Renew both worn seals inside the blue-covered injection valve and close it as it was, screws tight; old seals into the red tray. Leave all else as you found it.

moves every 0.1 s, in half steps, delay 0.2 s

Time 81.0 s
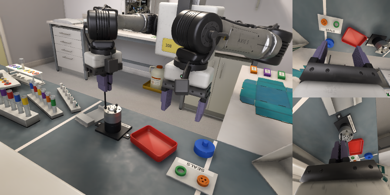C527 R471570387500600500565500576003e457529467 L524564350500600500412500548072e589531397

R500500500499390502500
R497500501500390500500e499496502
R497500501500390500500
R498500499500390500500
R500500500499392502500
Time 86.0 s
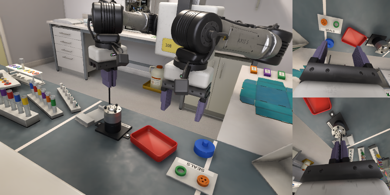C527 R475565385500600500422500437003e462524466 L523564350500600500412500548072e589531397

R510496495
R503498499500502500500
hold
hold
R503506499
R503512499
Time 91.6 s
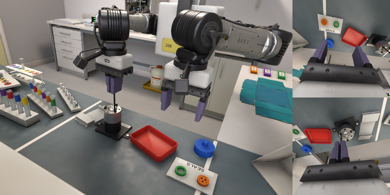C527 R479569383500600500423500564003e466529463 L523564350500600500412500548072e589531397

R500500500500610500500e499494502
R500500500500610500500
R500500500500610500500
R500500500501610498500
R500498500500610500500e502496501
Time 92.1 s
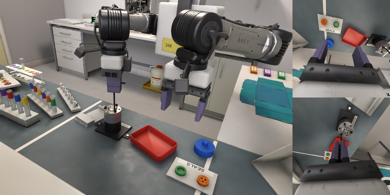C527 R478569383500600500512500599003e465528463 L523564350500600500412500548072e589531397

R500500500500610500500
R500500500500610500500
R500500500501612498500e499496502
R500500500500610500500
R500498500500610500500
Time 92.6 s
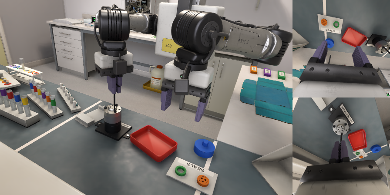C527 R478569383500600500590500544003e466528463 L523564350500600500412500548072e589531397

R500500500500610500500
R500500500500610500500e502494501
R500500500500610500500
R500498500501610498500
R500500500501610498500
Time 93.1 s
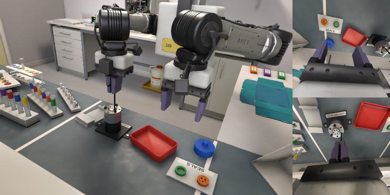C527 R479569383500600500585500448003e466527463 L523565350500600500412500548072e589531397

R500502500500612500500e500494500
R500502500500612500500
R500500500500610500500
R500500500500606500500
R500498500500590500500e502492501
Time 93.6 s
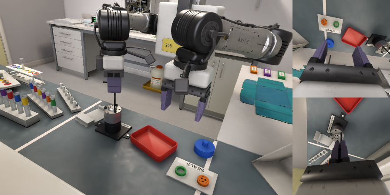C527 R479569383500600500502500400003e466526463 L523564350500600500412500548072e589531397

R500500500500568500500
R501500498500538500500
R503504499500514500500
R503508499
R502510501
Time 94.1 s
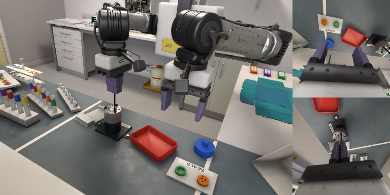C527 R479569383500600500445500417003e466526463 L523564350500600500412500548072e589531397

hold
R500506500
hold
hold
R500500500500476500500
R500500500500446500500
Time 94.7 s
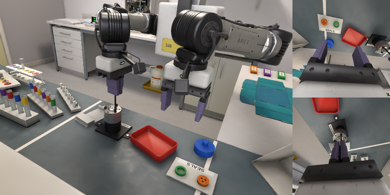C527 R479570383500600500444500417003e466527463 L523564350500600500412500548072e589531397

R500500500500418500500
R500500500500400500500
R500500500500390500500e499498502
R500500500500386500500
R500500500500386500500
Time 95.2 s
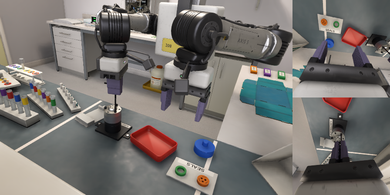C527 R479570383500600500495500400003e466528463 L523564350500600500412500548072e589531397

R500500500500388500500
R500500500500388500500
R500500500500386500500e499500502
R500500500500386500500
R500500500500388500500
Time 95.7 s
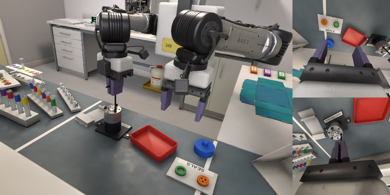C527 R479570383500600500582500443003e466529463 L523564350500600500412500548072e589531397

R500500500500388500500e499500502
R500500500500386500500
R500500500500386500500
R500500500500388500500
R500500500500388500500e502498501
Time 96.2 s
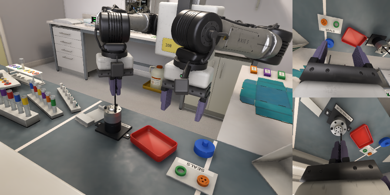C527 R479570383500600500591500541003e466529463 L523564350500600500412500548072e589531397

R500500500500388500500
R500500500500386500500
R500500500498386499500
R500500500498388499500e496496501
R500500500500388500500
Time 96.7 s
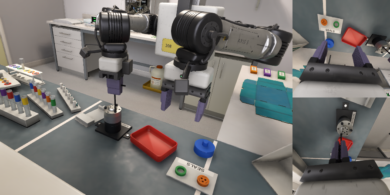C527 R479570383500600500512500599003e466529463 L523564350500600500412500548072e589531397

R500500500499388502500
R500500500500386500500
R498500499500386500500
R500500500500390500500e500498500
R500500500500408500500
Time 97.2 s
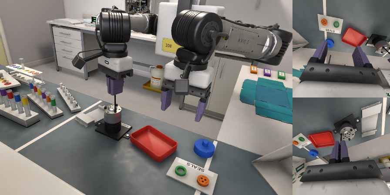C527 R479570383500600500422500562003e466530463 L524564350500600500412500548072e589531397

R500500500500432500500
R500498500500474500500
R500494500500510500500
R500492500500518500500
R500492500500512500500
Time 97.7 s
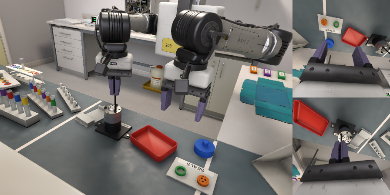C527 R479570383500600500400500499003e466530463 L523564350500600500412500548072e589531397

R500496500500526500500
R500498500500550500500
R500500500500578500500e499496502
R500500500500598500500
R500500500500608500500
